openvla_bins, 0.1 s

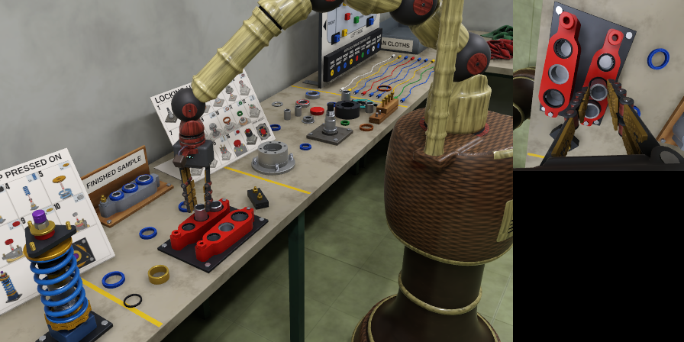R -152 85 1340, 4 88 47, -96 -9 26, 32. Base. Camera 799, -5 -88 -48

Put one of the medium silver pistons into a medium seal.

128 129 128 127 118 122 47 128 128 128
